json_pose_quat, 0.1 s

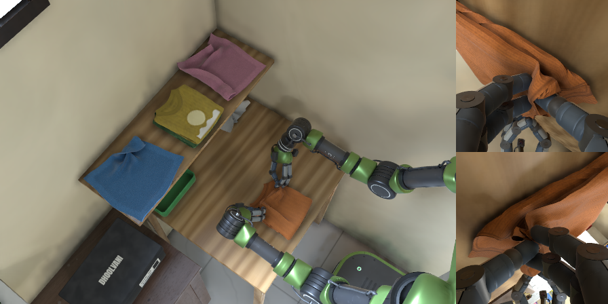R 593 -63 840, -38 65 -66, -87 0 50, 0, tips 0 -3 143, 12 7 148, -12 -2 144. L 592 69 840, -37 -66 -66, 87 1 -50, 0, tips 0 10 146, 12 -8 148, -12 -6 147. Base. Camera 308 556 2493, 29 -34 -90, -81 -58 -4
{"right": {"position": [0.593, -0.063, 0.840], "rotation": [0.067, -0.577, 0.703, 0.409], "gripper": 0.000, "thumb": [0.000, -0.003, 0.143], "index": [0.012, 0.007, 0.148], "middle": [-0.012, -0.002, 0.144]}, "left": {"position": [0.592, 0.069, 0.840], "rotation": [0.069, 0.574, 0.706, -0.409], "gripper": 0.000, "thumb": [0.000, 0.010, 0.146], "index": [0.012, -0.008, 0.148], "middle": [-0.012, -0.006, 0.147]}, "base": [0.000, 0.000, 0.000]}

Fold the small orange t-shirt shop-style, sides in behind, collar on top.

{"right": {"position": [0.595, -0.063, 0.840], "thumb": [0.000, 0.012, 0.133], "index": [0.012, -0.011, 0.137], "middle": [-0.012, -0.009, 0.138]}, "left": {"position": [0.594, 0.068, 0.840], "thumb": [0.000, -0.010, 0.133], "index": [0.012, 0.009, 0.138], "middle": [-0.012, 0.008, 0.138]}}
